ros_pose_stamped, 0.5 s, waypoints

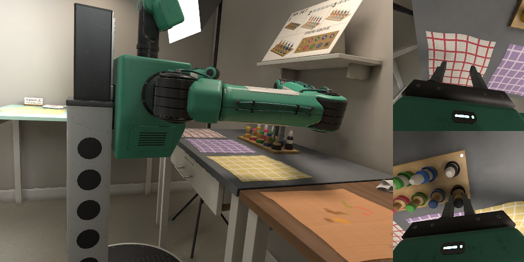R 615 -57 864, 0 0 -100, -10 -100 0, 21. L 500 375 920, 0 0 -100, -10 -99 0, 59. Base. Camera -150 -858 1040, 42 89 -17, 91 -42 8
right_pose: {position: {x: 0.6146, y: -0.0573, z: 0.8636}, orientation: {x: 0.999, y: -0.049, z: -0.002, w: 0.001}}
right_gripper: {position: 0.0212}
left_pose: {position: {x: 0.5002, y: 0.3754, z: 0.9195}, orientation: {x: 0.999, y: -0.052, z: -0.001, w: 0.002}}
left_gripper: {position: 0.0592}
base: {forward: 0.0000, left: 0.0000, turn_left: 0.000}

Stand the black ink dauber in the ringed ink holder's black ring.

right_pose: {position: {x: 0.6147, y: -0.0576, z: 0.8510}, orientation: {x: 0.999, y: -0.048, z: -0.002, w: 0.001}}
right_gripper: {position: 0.0183}
left_pose: {position: {x: 0.5003, y: 0.3755, z: 0.9194}, orientation: {x: 0.999, y: -0.052, z: -0.001, w: 0.002}}
